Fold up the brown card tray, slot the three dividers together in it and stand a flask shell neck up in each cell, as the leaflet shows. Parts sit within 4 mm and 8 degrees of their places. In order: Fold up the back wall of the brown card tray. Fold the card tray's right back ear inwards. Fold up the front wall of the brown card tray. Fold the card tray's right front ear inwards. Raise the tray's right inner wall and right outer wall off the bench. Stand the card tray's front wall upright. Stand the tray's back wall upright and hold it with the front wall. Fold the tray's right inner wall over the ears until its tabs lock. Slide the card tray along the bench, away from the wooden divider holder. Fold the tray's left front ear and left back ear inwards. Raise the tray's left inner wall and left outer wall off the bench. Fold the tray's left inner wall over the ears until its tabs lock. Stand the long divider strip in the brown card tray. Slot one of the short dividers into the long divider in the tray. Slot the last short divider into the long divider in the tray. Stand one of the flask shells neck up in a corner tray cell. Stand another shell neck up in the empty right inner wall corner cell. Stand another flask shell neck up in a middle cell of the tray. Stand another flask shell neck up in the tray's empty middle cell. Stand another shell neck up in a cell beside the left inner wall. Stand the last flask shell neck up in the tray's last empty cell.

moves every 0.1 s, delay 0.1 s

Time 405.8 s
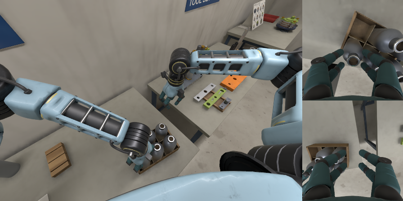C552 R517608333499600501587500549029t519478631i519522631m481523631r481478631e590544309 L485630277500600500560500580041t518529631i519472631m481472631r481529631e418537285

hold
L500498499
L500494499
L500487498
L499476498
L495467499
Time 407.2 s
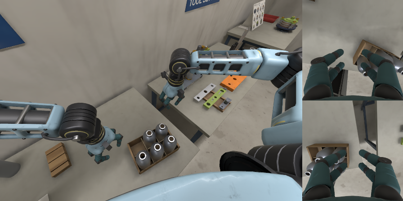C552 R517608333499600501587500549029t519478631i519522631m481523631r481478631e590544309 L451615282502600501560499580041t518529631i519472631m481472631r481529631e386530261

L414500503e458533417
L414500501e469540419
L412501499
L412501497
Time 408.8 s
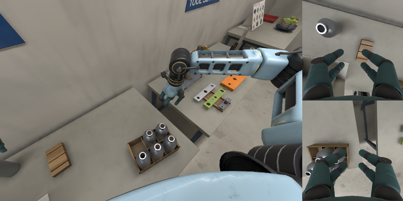C552 R517608333499600501587500549029t519478631i519522631m481523631r481478631e590544309 L340615276502600501560498580041t518529631i519472631m481472631r481529631e370553204

L432508481
L449514485
L470514491500500503500
L485508495
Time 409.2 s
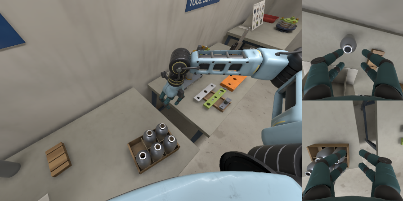C552 R518608333500600501587500549029t519478631i519522631m481523631r481478631e591544309 L319618270502600501560498580041t518529631i519472631m481472631r481529631e369552212

hold
hold
hold
hold
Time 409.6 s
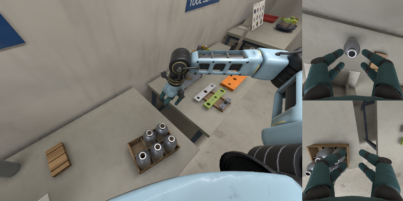C552 R518608333500600501587500549029t519478631i519522631m481523631r481478631e591544309 L316619269500600501560499580041t518529631i519472631m481472631r481529631e369552214

hold
hold
L503499499
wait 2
L502498500
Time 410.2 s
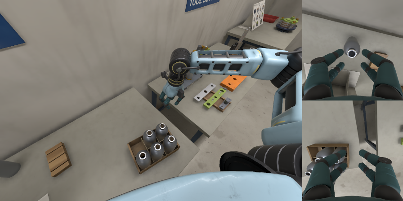C552 R518608333500600501587500549029t519478631i519522631m481523631r481478631e591544309 L317619269500600501560500580041t518529631i519472631m481472631r481529631e369552214

hold
hold
L502507497t500495500i500505500m500505500r500495500
L503516495
L503525495t500495500i500505500m500505500
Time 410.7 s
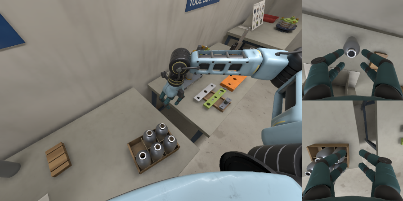C552 R518608333500600501587500549029t519478631i519522631m481523631r481478631e591544309 L317620269500600501560500580037t518526631i519473631m481473631r481527631e369552214

L502527497t500495500i500505500m500505500r500495500
L502523499t500495500i500505500m500505500r500496500
L501516499t500495500i500505500m500505500r500496500
Lt500495500i500505500m500505500r500496500
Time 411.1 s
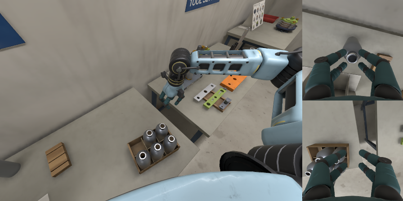C552 R518608333500600501587500549029t519478631i519522631m481523631r481478631e591544309 L317629268500600500560500580025t518520631i519479631m481479631r481522631e369553215

L501503499t500495500i500505500m500505500r500496500
Lt500495500i500505500m500505500r500496500
Lt500495500i500505500m500505500r500496500
Lt500495500i500505500m500505500r500496500
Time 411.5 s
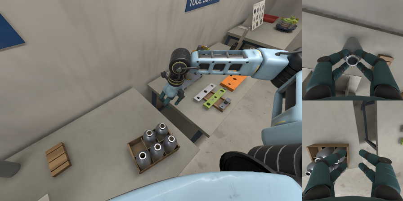C552 R518608333500600501587500549029t519478631i519522631m481523631r481478631e591544309 L317630268500600501560500580013t518514631i519485631m481485631r481517631e369553215

Lt500495500i500505500m500505500r500496500
Lt500495500i500505500m500505500r500496500
Lt500495500i500505500m500505500r500496500
Lt500495500i500505500m500505500r500496500
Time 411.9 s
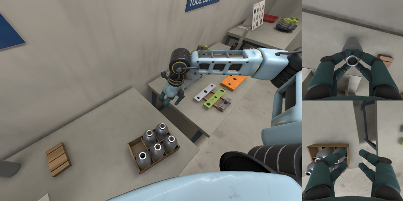C552 R518608333500600501587500549029t519478631i519522631m481523631r481478631e591544309 L317630268500600501560500580002t518509631i519490631m481490631r481513631e369553215

Li500505500m500505500r500501501
Lt500495498i500507497m500507497r500494498
Lt500494497i500510496m500510496r500492497
hold
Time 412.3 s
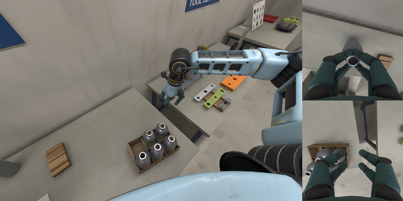C552 R517608333500600501587500549029t519478631i519522631m481523631r481478631e590544309 L317630268500600501560500580000t519506632i519493632m481493631r481510631e369553215

Lt500493497i500510495m500509496r500492497
L502496499t499492497i500511495m500510496r500492497
L501491499t499491496i500512494m500511495r500491496
L511480501t499492496m500510495
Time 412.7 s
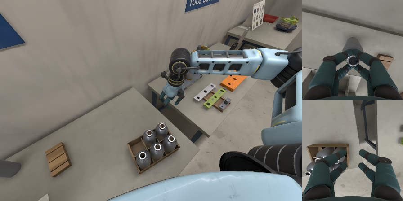C552 R518608333500600501587500549029t519478631i519522631m481523631r481478631e590544309 L317630268500600501560500580000t519505631i519494631m481495631r481508630e369553215

L530467504m500510495
L552462507
L569466509t500491496i500514493m500512494r500490495
L578475511t500490495i500515492m500513493r500488494
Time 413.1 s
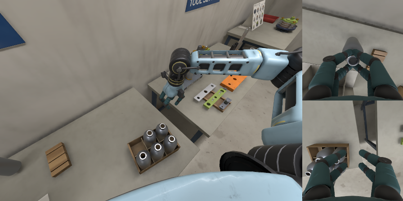C552 R518608333500600501587500549029t519478631i519522631m481523631r481478631e591544309 L327621270499600501560500580000t519505631i519494631m481495631r481508630e370553208

L582481512t500489494i500517491m500515492r500487493
L583484512t499489495
L583484512r500487494
L584485511499500498500
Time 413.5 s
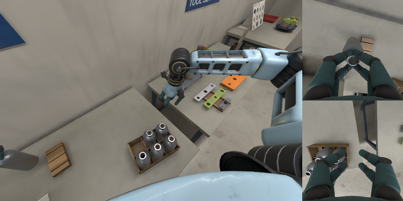C552 R517608333500600501587500549029t519478631i519522631m481523631r481478631e590544309 L352615274498600501560500580000t519505631i519494631m481496630r481507630e372554200

L585485512
L585485512
L584485512
L584485511
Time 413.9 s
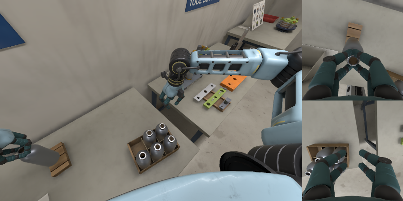C552 R517608333500600501587500549029t519478631i519522631m481523631r481478631e590544309 L379610279499600500560501580000t519505631i519494631m481496630r481507630e371553201

Re500500499 L584485511e493487542
L584485511e495482551
L584485511
L583485511
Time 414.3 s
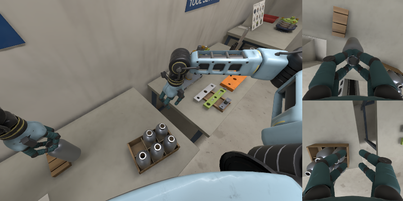C552 R517608333500600501587500549029t519478631i519522631m481523631r481478631e590544309 L405606283499600500560500580000t519505631i519494631m481496630r481507630e369550213

L584485511
L584485511e520472578
L584485511e530471579
L584485510e540473578
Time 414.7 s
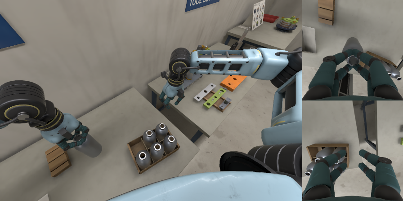C552 R517608333500600501587500549029t519478631i519522631m481523631r481478631e590544309 L431601287499600500560501580000t519505631i519494631m481496630r481507630e371542236

L584485510e548476574
L584485510e557480569
L584485511e563483562
L576489509e560488550
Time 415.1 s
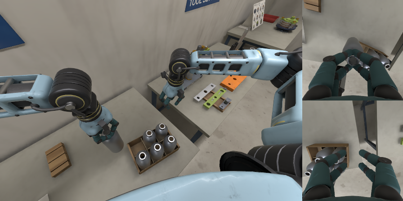C552 R517608333500600501587500549029t519478631i519522631m481523631r481478631e590544309 L457597291498600500560501580000t519505631i519494631m481496630r481507630e385533261

L560497507e549494536
L540502503500500498500e533498522
hold
L508501499
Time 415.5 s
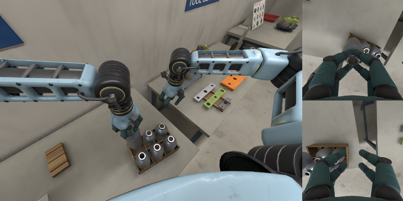C552 R517608333499600501587500549029t519478631i519522631m481523631r481478631e590544309 L476595294499600500560501580000t519505631i519494631m481496630r481507630e402529275

hold
hold
hold
hold
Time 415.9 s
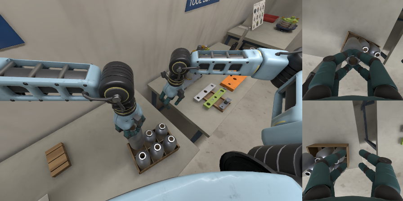C552 R517608333499600501587500549029t519478631i519522631m481523631r481478631e590544309 L477596294500600500560500580000t519505631i519494631m481496630r481507630e404530276

hold
L498500498
L497500498
hold
hold
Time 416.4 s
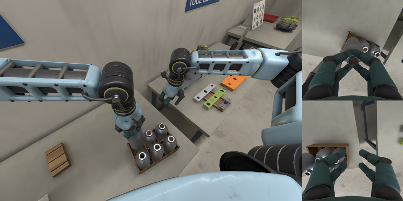C552 R517608333499600501587500549029t519478631i519522631m481523631r481478631e590544309 L477596294500600500560500580000t519505631i519494631m481496630r481507630e403530276

hold
L499511499
L498524498
L498535498
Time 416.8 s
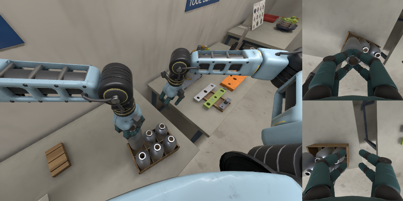C552 R517608333499600501587500549029t519478631i519522631m481523631r481478631e590544309 L477598294500600500560500580000t519505631i519494631m481496630r481507630e403530276

L498537498
L499532498
L499525498
L496515499
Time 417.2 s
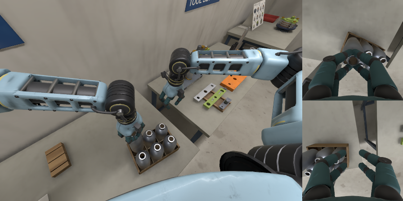C552 R517608333499600501587500549029t519478631i519522631m481523631r481478631e590544309 L476609294500600499560501580000t519505631i519494631m481496630r481507630e404535278

L493507500
L492503501
L494502500
L497504500
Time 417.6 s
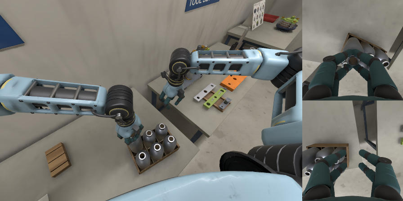C552 R517608333499600501587500549029t519478631i519522631m481523631r481478631e590544309 L475612294500600500560500580000t519505631i519494631m481496630r481507630e403537278

L500508499
L502519499
L503529498
L502536498
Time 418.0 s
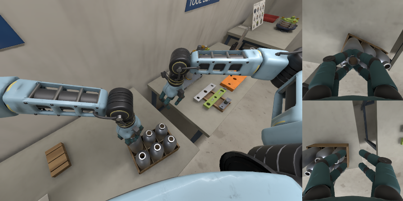C552 R517608333499600501587500549029t519478631i519522631m481523631r481478631e590544309 L475616294500600500560500580000t519505631i519494631m481496630r481507630e403538278

L502535497
L501528497
L501520497
L501511498
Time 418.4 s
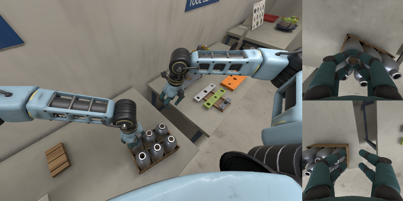C552 R517608333499600501587500549029t519478631i519522631m481523631r481478631e590544309 L475627294500600499560501580000t519505631i519494631m481496630r481507630e405544280

hold
L500501498
hold
hold
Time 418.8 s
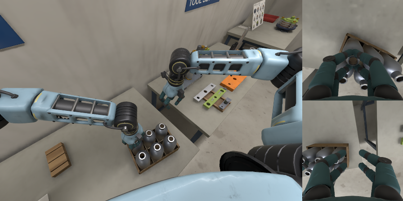C552 R517608333499600501587500549029t519478631i519522631m481523631r481478631e590544309 L476629294500600500560500580000t519505631i519494631m481496630r481507630e406546281

hold
L499501499t500492496i500513493m500511494r500490495
Lt500505499i500499498m500497498r500502499
Lt500518500i500484500m500482500r500516501
Lt499522500i500478500m500476501r500521501
Lt499519501i500477501m500476502
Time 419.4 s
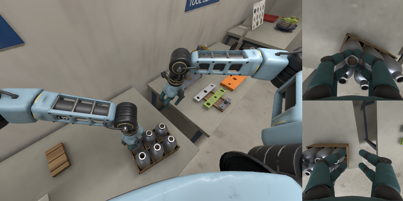C552 R517608333499600501587500549029t519478631i519522631m481523631r481478631e590544309 L476630294500600500560500580011t519515631i519488630m481488630r481514630e406546281

Lt500509500i500487500m500486500
Li500495500m500495500
hold
Li500501500m500501500
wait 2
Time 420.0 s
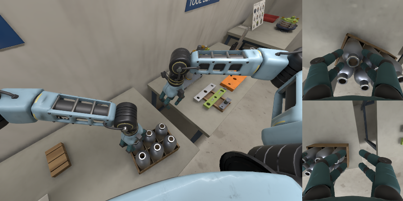C552 R517608333499600501587500549029t519478631i519522631m481523631r481478631e590544309 L476630294500600500560500580040t519528631i519472631m481471631r481528631e406546281

hold
L500496499
L500491499
L500481499
L499471499
L491463492e486477489
